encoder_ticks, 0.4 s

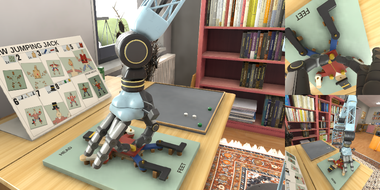R joints -6 57 -5 88 8 33 -19, 810 38 55, 3 1 -100, 96 28 3, 18, tips 0 -22 158, 30 119 162, 0 19 161, -30 119 162. Torso joints 661. Base. Camera 931 579 421, -25 -90 -35, -96 28 -1
1979,2698,1994,3049,2136,2427,1829,18,0,-22,158,30,119,162,0,19,161,-30,119,162,661,0,0,2048

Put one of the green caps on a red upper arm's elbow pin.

1983,2656,1991,3097,2137,2422,1831,19,0,-23,158,30,124,157,0,19,161,-30,124,157,661,0,0,2048
